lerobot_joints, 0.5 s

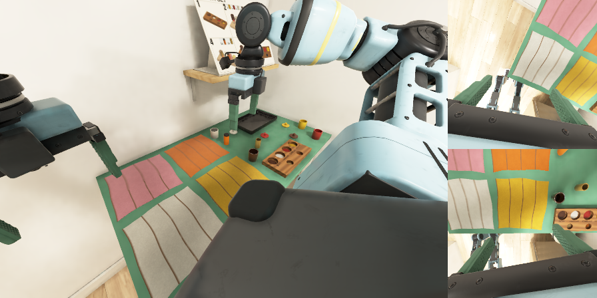R joints 43 114 7 116 120 -97 26, 353 -443 305, 0 0 -100, 0 -100 0, 110. L joints 131 -1 -65 84 99 -115 89, 428 -54 320, 0 0 -100, 0 -100 0, 110. Torso joints 369. Base. Head -56 38. Camera 176 -71 503, 44 -65 -62, -83 -56 0
{"right_j1.pos": 42.7, "right_j2.pos": 113.9, "right_j3.pos": 6.7, "right_j4.pos": 115.9, "right_j5.pos": 119.9, "right_j6.pos": -96.7, "right_j7.pos": 26.3, "right_grip.pos": 100, "left_j1.pos": 130.6, "left_j2.pos": -0.5, "left_j3.pos": -65.5, "left_j4.pos": 84.3, "left_j5.pos": 99.3, "left_j6.pos": -115.0, "left_j7.pos": 89.4, "left_grip.pos": 100, "t1.pos": 368.8, "forward.pos": 0.0, "left.pos": 0.0, "turn_left.pos": 0.0, "pan.pos": -56.2, "tilt.pos": 38.1}

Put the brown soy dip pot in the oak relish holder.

{"right_j1.pos": 42.6, "right_j2.pos": 114.0, "right_j3.pos": 6.9, "right_j4.pos": 116.0, "right_j5.pos": 120.0, "right_j6.pos": -96.7, "right_j7.pos": 26.4, "right_grip.pos": 100, "left_j1.pos": 130.6, "left_j2.pos": -0.4, "left_j3.pos": -65.4, "left_j4.pos": 84.5, "left_j5.pos": 99.3, "left_j6.pos": -115.0, "left_j7.pos": 89.4, "left_grip.pos": 100, "t1.pos": 368.8, "forward.pos": 0.0, "left.pos": -80.2, "turn_left.pos": 0.0, "pan.pos": -56.2, "tilt.pos": 38.1}
